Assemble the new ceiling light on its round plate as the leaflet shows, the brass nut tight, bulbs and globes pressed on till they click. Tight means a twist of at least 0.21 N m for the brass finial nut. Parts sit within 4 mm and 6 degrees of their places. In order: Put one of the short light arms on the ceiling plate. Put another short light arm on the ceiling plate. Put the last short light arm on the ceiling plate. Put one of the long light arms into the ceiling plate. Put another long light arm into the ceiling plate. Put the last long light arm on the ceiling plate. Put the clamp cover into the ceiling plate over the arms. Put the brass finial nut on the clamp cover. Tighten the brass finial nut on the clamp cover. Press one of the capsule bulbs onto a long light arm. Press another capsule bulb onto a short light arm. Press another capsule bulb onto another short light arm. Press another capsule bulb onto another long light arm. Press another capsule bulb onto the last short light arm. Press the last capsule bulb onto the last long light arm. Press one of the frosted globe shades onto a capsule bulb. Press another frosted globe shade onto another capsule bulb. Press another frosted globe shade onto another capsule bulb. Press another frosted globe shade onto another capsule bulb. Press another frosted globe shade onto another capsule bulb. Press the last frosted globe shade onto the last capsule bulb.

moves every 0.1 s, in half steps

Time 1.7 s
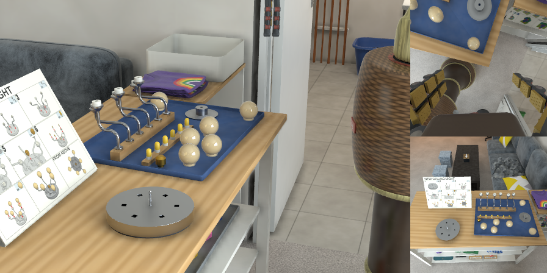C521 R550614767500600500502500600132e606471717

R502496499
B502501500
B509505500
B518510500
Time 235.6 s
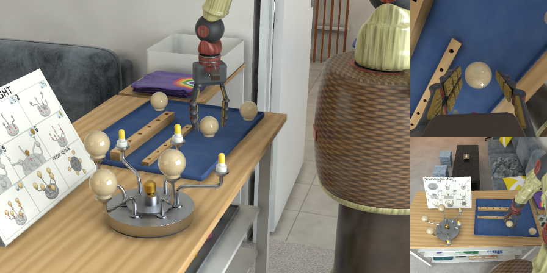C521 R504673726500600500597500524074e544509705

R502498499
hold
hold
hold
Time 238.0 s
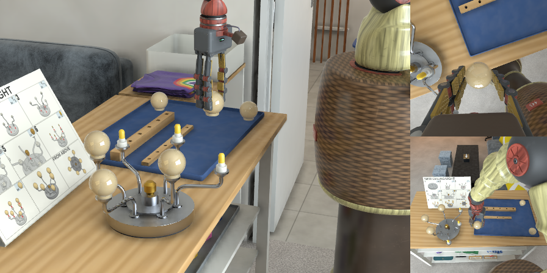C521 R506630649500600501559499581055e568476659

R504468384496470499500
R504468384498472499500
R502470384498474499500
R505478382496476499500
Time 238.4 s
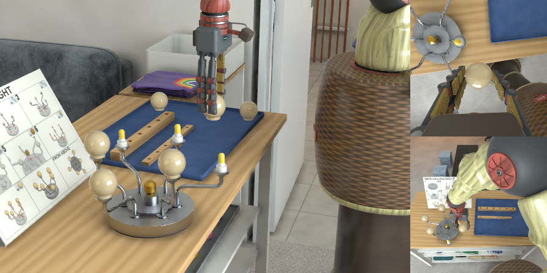C521 R507623624500600501541499591055e571475648

R504490384496476499500
R504514399498480499500
R502538419498486499500
R502548453498490501500
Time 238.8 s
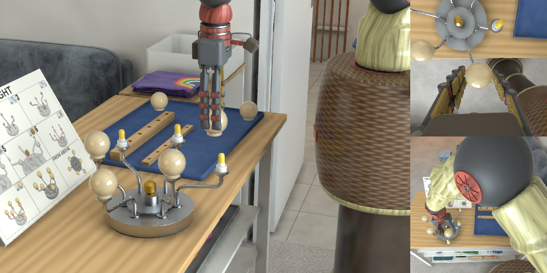C521 R508626602501600501527498596055e567479637

R501544482498494501500
R502526499
hold
hold
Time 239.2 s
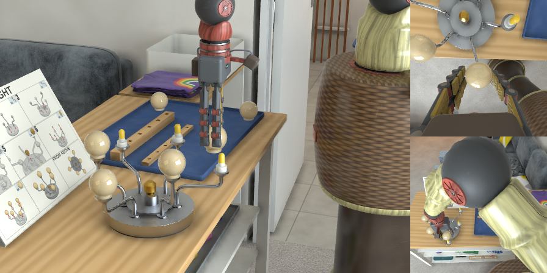C521 R507633599500600500524499597055e565482634

hold
hold
R502498501
R503498503
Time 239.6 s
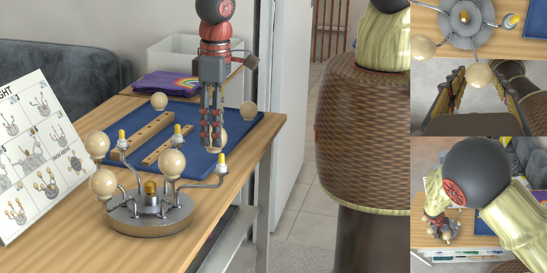C521 R508633599500600501524499597055e564483634

hold
R503496505
hold
hold
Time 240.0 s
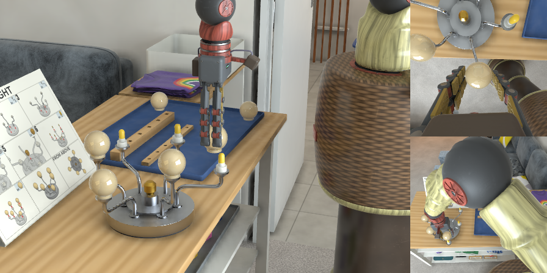C521 R508633599500600500524500597055e564482634

hold
R518502497
R531510495498498499500
R526520497
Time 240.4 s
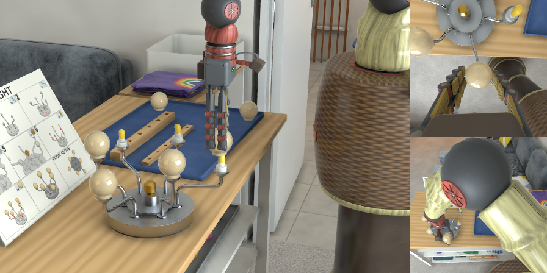C521 R511635598500600500524500597055e565482634

R512526502500500500500
R502528501
R499526502500496500500
R501518502500480500500
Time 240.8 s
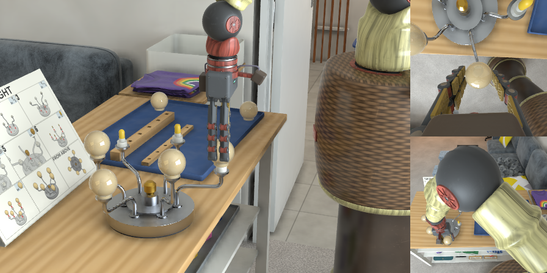C521 R511642598501600501521499598055e562486631

R503508503498460501500
R503500503498432501500
R503498503500410500500
R501498502500402500500
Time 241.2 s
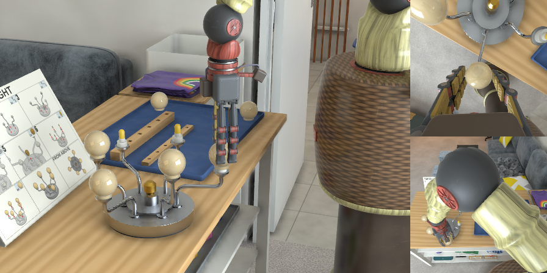C521 R512643598500600500466500594055e562487631

R502500501500406500500
R501500502500438500500
R501500502500474500500
R501498502499492502500
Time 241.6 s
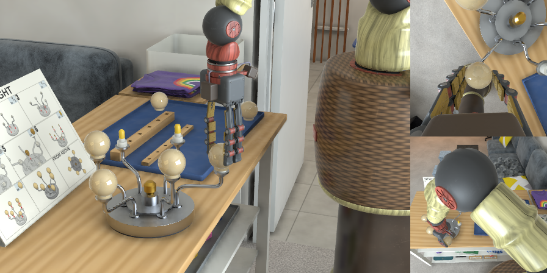C521 R511643598500600500433500574055e561487631

hold
hold
hold
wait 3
R503494503
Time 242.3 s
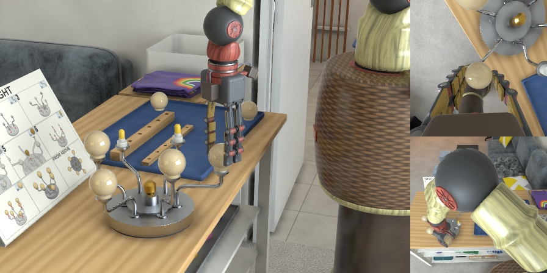C521 R511643598500600500433500574055e561487631

hold
hold
hold
R501504502
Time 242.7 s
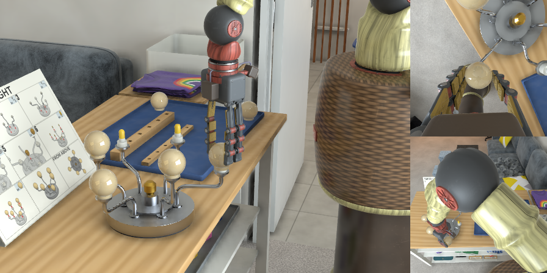C521 R512643598500600500433500574055e562487631

R501512502
R503518503
R503520503
R503526503
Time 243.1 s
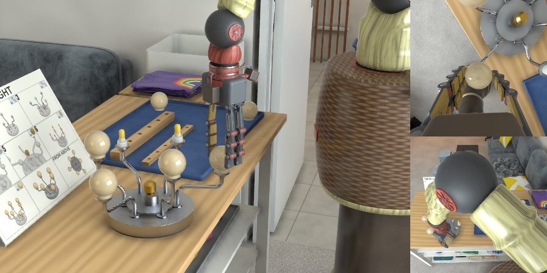C521 R512645598499600500433500574055e560489630

R503530505
R502530507
R500528506
R501516504
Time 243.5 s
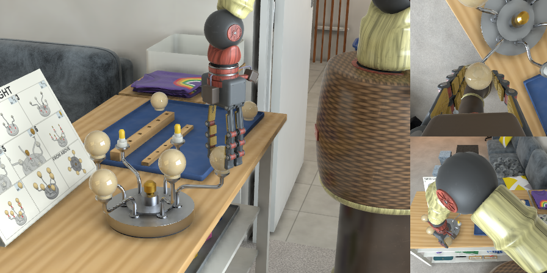C521 R512645598500600499433501574055e560489630

R501504504
R501496504
R501490504
R503490505
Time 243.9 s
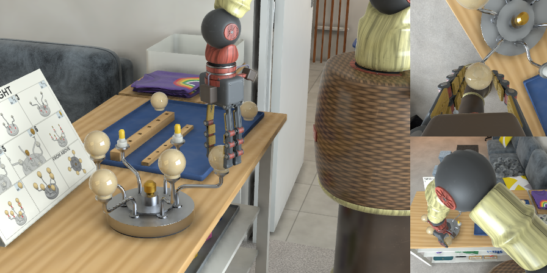C521 R511645598501600499433501574055e560489631

hold
hold
hold
hold
R503492503504502501520
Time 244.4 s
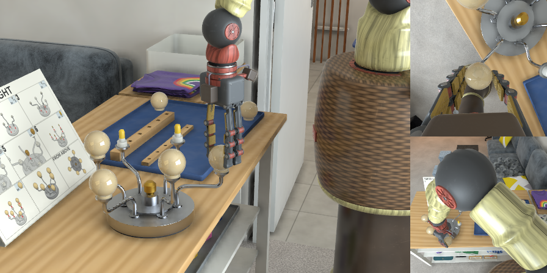C521 R511645598501600499432501574054e561488631

hold
R503494503
R503490503
R504468501
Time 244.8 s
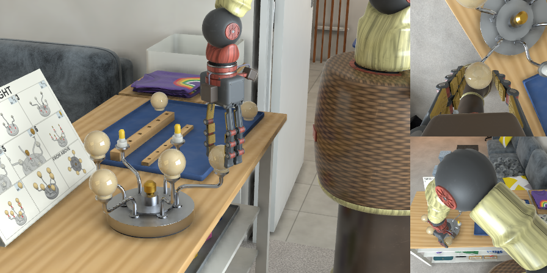C521 R512644598501600500433501574062e561488631

R502446501
R502430507500502500500
R506430521500504500500
R508446549500508500500
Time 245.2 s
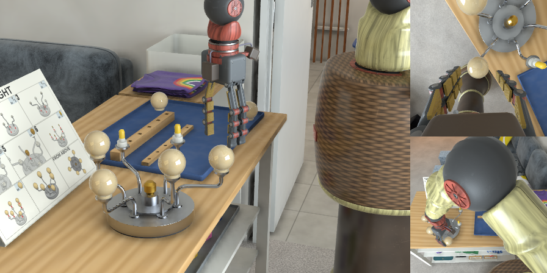C521 R512631600500600500434500575075e568480636

R515472582500514500500
R518498606500520500500
R519512617501522498500
R518516618502524499500
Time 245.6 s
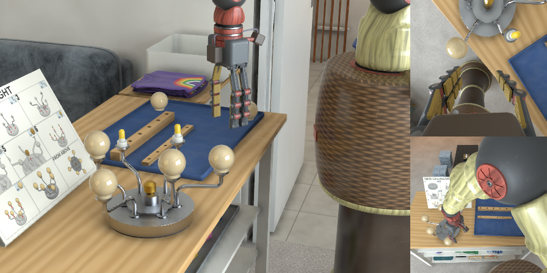C521 R515629621500600499445501583075e572476647

R520516619502528501500
R522518620502530501500
R522518620502530501500
R522518620502532501500
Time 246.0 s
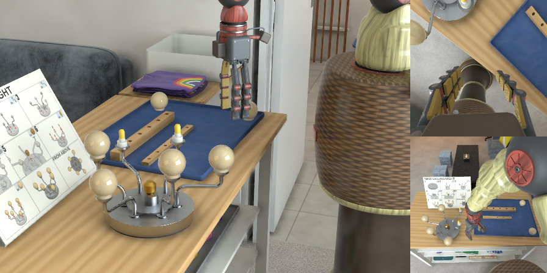C521 R519634646500600499464501593075e572475658

R519518621502534501500
R519518621504534501500
R521518622504534499500
R519518621502536499500
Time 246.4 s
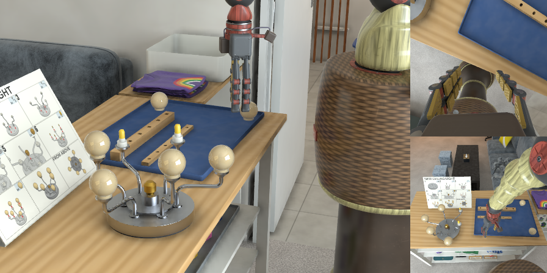C521 R523638672500600499489501599075e571476670

R519518621502536499500
R519518621504536501500
R519518621504534501500
R521518622502534499500
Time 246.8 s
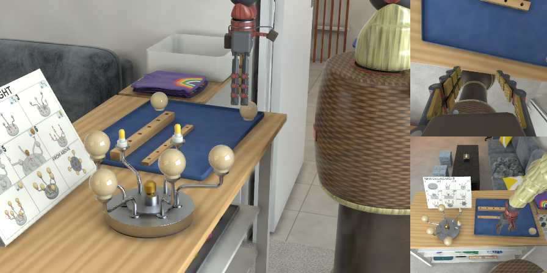C521 R526642698499600499515501599075e570479684

R519518621502534499500
R519518621504532499500
R519518621504530499500
R518518618504530501500
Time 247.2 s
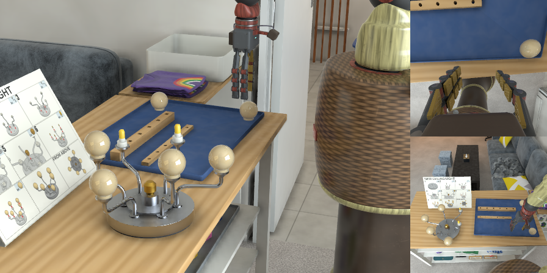C521 R530646725500600499539501592075e569484699

R518518618502528501500
R520518619502524499500
R519520617504522499500
R516524603504518499500
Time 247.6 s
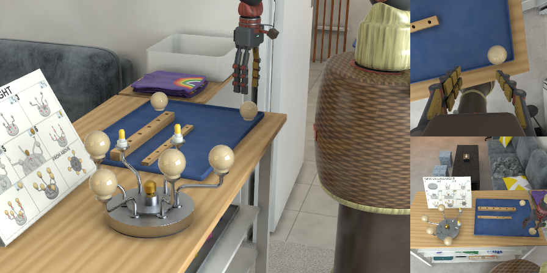C521 R534651751499600499556501583075e570490715

R514528584502514499500
R508534550502510499500
R504536520
R502524501
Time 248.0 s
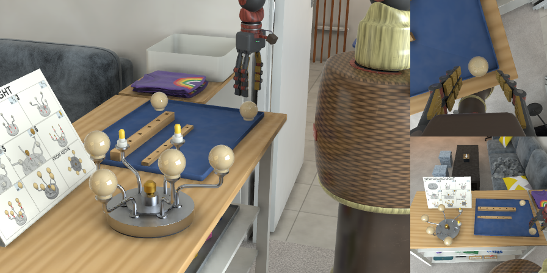C521 R536659763500600499562501579075e569498724

hold
hold
hold
hold
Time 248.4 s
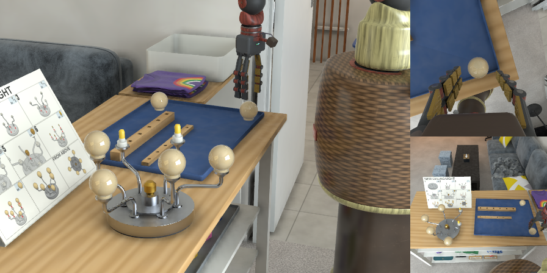C521 R536660763500600500562500579075e569499724

hold
R501498498
R501498496
hold
